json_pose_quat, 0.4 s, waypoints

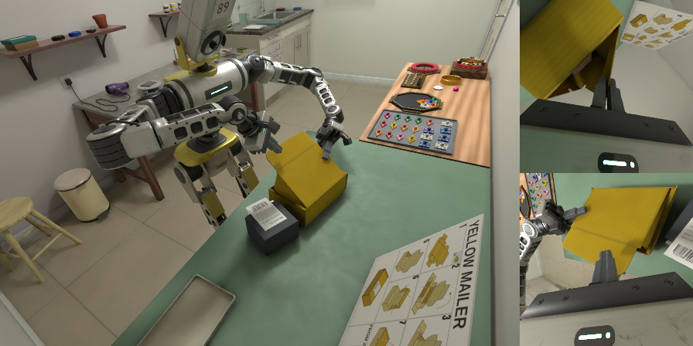R 403 -33 214, 16 57 -81, 39 -79 -48, 0. L 473 122 123, 38 -88 -28, 54 -3 84, 5. Base. Camera 875 -536 672, -59 52 -62, 72 69 -10
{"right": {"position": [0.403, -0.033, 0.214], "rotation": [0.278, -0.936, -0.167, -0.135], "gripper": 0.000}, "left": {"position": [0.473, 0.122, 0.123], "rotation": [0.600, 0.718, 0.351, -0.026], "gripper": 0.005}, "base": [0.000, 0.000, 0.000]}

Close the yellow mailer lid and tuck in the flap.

{"right": {"position": [0.399, 0.059, 0.209], "rotation": [0.264, -0.956, -0.064, -0.111]}, "left": {"position": [0.474, 0.122, 0.123], "rotation": [0.599, 0.717, 0.356, -0.030], "gripper": 0.002}, "base": [0.000, 0.000, -0.001]}
